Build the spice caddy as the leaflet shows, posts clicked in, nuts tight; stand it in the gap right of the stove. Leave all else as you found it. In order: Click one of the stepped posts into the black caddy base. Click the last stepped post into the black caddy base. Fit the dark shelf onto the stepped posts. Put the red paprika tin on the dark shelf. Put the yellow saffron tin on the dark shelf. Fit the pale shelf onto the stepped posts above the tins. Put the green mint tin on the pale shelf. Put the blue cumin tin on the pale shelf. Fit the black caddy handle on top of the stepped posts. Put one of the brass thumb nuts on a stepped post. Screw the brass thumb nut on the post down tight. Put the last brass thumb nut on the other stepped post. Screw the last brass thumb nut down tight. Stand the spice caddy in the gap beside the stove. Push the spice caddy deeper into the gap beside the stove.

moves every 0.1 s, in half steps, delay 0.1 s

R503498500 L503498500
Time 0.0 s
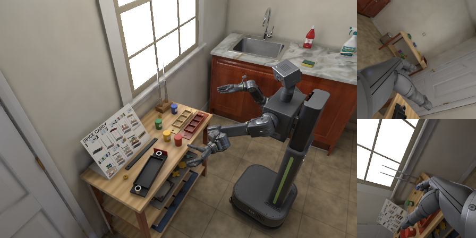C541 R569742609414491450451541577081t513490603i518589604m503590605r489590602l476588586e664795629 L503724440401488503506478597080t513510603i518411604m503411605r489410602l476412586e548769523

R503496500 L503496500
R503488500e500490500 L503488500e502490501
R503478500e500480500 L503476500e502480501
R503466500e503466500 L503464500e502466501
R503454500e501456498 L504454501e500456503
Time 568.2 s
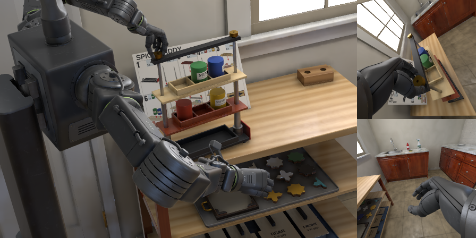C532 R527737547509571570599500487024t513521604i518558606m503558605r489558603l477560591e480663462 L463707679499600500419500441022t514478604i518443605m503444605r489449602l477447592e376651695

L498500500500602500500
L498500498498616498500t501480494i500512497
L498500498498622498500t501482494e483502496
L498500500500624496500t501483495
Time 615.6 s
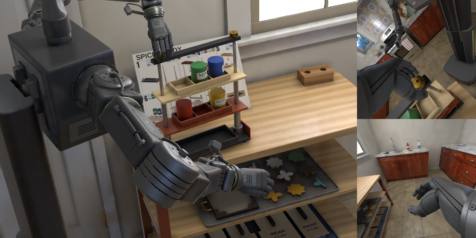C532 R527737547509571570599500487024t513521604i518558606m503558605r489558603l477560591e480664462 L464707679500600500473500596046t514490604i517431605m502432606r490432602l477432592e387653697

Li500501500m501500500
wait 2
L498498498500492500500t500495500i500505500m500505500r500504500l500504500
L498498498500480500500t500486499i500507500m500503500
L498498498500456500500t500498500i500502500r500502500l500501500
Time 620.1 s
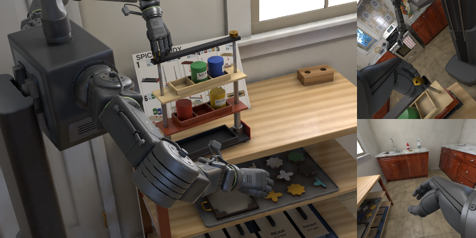C532 R527736547509571570599500487024t513521604i518558606m503558605r489558603l477560591e480663462 L463707679500600500470500595020t518477604i517444605m503444605r490449602l477447592e386653696

hold
Lt491481493i500511497
hold
Lt495490497i500506498m501505498
Lt501500500i499500500m500501500
Lt500501500i499499500m500499500r500499500l500499500
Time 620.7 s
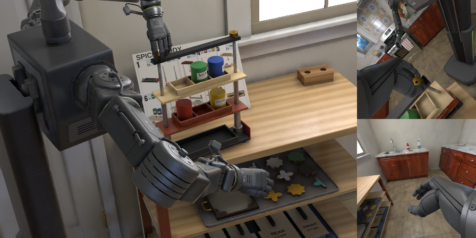C532 R527736547509571570599500487024t513521604i518558606m503558605r489558603l477560591e480664462 L463707679500600500473500596020t518477604i518444605m502443606r490449602l477447592e387653697

Lt499501500i500498500m500498500r500498500l500498500
Lt498502500i500498500m500498500r500497500l500497500
Lt499502500i500497500m500497500r500496500l500496500
Lt497509500i500491500m500492500r500488500l500489500
Lt496511500i500489500m501490499r500485500l500486500
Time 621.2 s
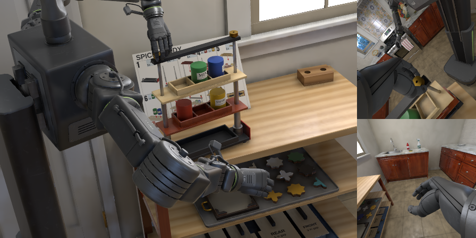C532 R527737547509571570599500487024t513521604i518558606m503558605r489558603l477560591e480664462 L463707679500600500474500596026t518479604i518440605m502441606r490446602l477444592e387653697

L498498498t496509500i500493500l500488500
Lt497504500i500498500
Lm500499500
hold
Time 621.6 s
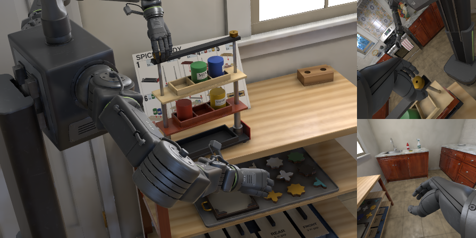C532 R527737547509571570599500487024t513521604i518558606m503558605r489558603l477560591e480663462 L463707679500600500474500596046t513490604i518431605m503431605r490431602l477429592e387653697

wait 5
L500500500
hold
hold
L498498498
hold
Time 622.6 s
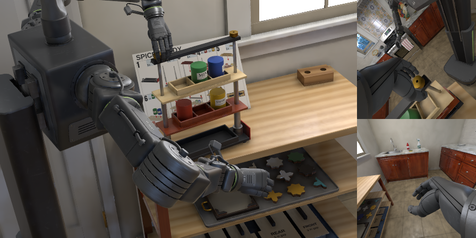C532 R527737547509571570599500487024t513521604i518558606m503558605r489558603l477560591e480663462 L463707679500600500474500596046t513490604i518431605m503431605r490431602l477429592e388653697

hold
L498486498t499506500i500495500m500495500r500495500l501498500
L498474500t499507500i500493500m500494500r500493500l500494499
L498458500e500484498
L498450498500498500500e494478497
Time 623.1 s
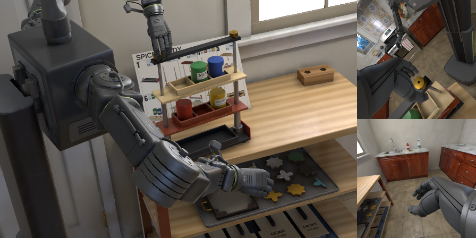C532 R527737547509571570599500487024t513521604i518558606m503558605r489558603l477560591e480663462 L463705679500600500474500596056t513495604i518426605m503426605r490426602l477425592e387653697

L500444496498488500500
L502444496496476498500
L503450494494470499500
L505458493494472499500
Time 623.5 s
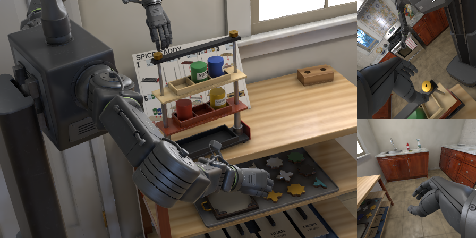C532 R527737547509571570599500487024t513521604i518558606m503558605r489558603l477560591e480663462 L464696678500600499466501594059t512497604i518425605m503425605r490424602l477423591e386650696

L504472496496480500500
hold
L500494498
hold
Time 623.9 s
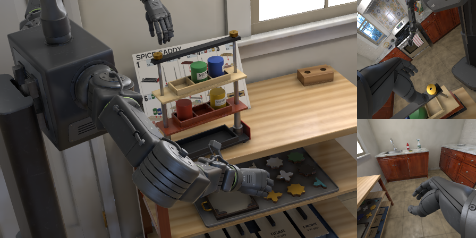C532 R527736547509571570599500487024t513521604i518558606m503558605r489558603l477560591e480663462 L465692678500600496456503590059t512497604i518425605m503425605r490424602l477423591e383649696

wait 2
B500499502
B499495510
B499488521
B499481533
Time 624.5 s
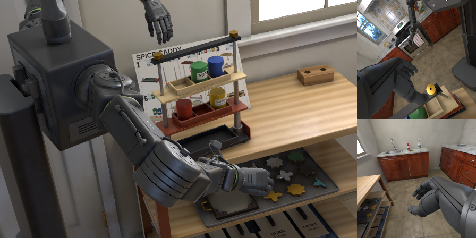C532 R528736548508571570599500488024t513521604i518558606m503558605r489558603l477560591e482663462 L464692678500600496455503589059t512497604i518425605m503425605r490424602l477423591e382649695

B500475543
B500470553
B499466561
B499463567
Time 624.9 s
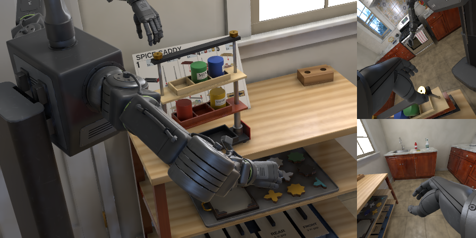C532 R535736555500571571600500501024t513521604i518558606m503558605r489558603l477560591e500663464 L455692676501600496444503583059t512497604i518425605m503425605r490424602l477423591e372649682

B500460572
B500457576
B500456577
B500456577
